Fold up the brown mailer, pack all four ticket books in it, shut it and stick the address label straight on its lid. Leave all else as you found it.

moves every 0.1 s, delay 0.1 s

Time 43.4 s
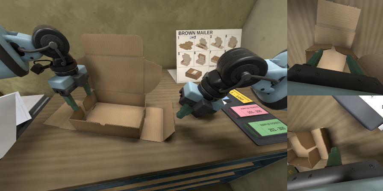C540 R533575307461591515590541486000e622537268 L441572322500600502520498598075e384521269 E499540

R486494506504502510500
R486493506504502510500
R486495505504502510500
R487497504503501510525
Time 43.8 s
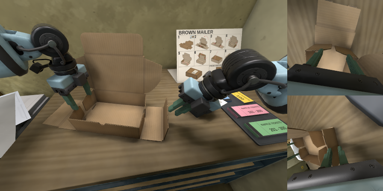C540 R527571309449583522583555487020e624538266 L441572322500600502520498598075e385521268 E499540

R487497503503501510500
R485497503503502510500
R479498504503502508500
R471500505503501506522
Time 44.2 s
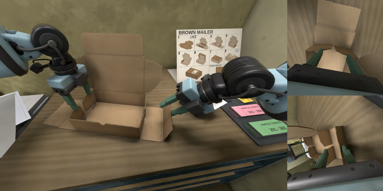C540 R521570310438573527573567488045e625541266 L441572322500600502520498598075e384521268 E499540

R466503506502501504500e480500519
R464504506502502502522
R465503506502502497500
R468502506501502492495
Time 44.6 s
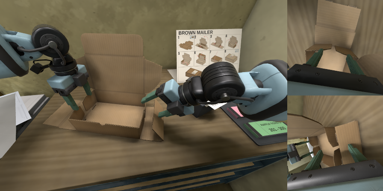C540 R507571312435570531570570489081e617542273 L441572322500600502520498598075e384521269 E499540

R476501504500502489500
R485503503500501487486
R490504503500501486500
R491504503500501486500
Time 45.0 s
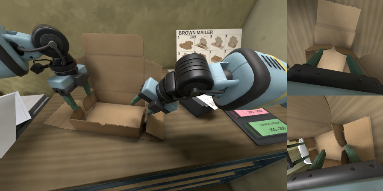C540 R498572313449580532581557488063e602537283 L441572322500600502520498598075e384521269 E499540

R494506502501502486500
R498507501502502487492
R499507501502502487500e479483504
R499508501503502486500e478484504
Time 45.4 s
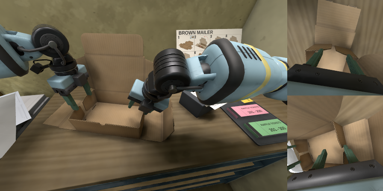C540 R496574314467588535591540486054e591530287 L441572322500600502520498598075e384521268 E499540

R500512501505503485500
R501515501507503485496
R502514501507502487500 L499512499
R503510501505501489487 L499510499
